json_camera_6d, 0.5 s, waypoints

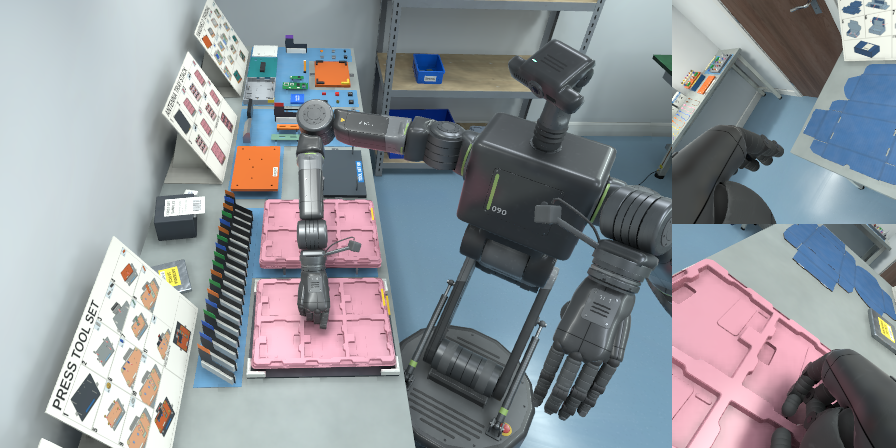R -36 239 1318, 0 75 66, 6 66 -75, 5, tips 18 33 106, 18 60 108, 6 45 63, -10 42 56, -22 41 51. L 293 191 709, -4 74 67, 53 -56 64, 96, tips 15 12 123, 21 -106 124, 4 -106 125, -13 -107 122, -28 -104 102. Base. Camera 1095, 4 -74 -67
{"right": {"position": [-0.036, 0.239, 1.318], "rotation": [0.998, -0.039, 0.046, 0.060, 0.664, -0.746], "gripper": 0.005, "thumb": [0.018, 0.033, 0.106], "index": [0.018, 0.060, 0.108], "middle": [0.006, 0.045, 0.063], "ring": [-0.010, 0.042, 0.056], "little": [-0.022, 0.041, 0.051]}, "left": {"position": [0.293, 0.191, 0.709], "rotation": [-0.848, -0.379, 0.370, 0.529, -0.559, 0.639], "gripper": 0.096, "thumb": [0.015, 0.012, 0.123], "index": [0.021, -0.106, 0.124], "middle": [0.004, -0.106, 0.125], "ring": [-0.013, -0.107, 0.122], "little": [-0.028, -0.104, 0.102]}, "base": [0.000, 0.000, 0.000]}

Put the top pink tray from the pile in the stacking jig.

{"right": {"position": [-0.036, 0.244, 1.322], "rotation": [0.998, -0.038, 0.047, 0.060, 0.663, -0.747], "gripper": 0.000, "thumb": [0.018, 0.038, 0.104], "index": [0.019, 0.054, 0.105], "middle": [0.006, 0.045, 0.063], "ring": [-0.011, 0.042, 0.056], "little": [-0.021, 0.040, 0.052]}, "left": {"position": [0.294, 0.192, 0.708], "rotation": [-0.848, -0.379, 0.370, 0.529, -0.559, 0.638], "gripper": 0.096, "thumb": [0.015, 0.012, 0.123], "index": [0.021, -0.106, 0.124], "middle": [0.004, -0.106, 0.125], "ring": [-0.013, -0.107, 0.122], "little": [-0.028, -0.104, 0.102]}, "base": [0.000, 0.000, 0.001]}
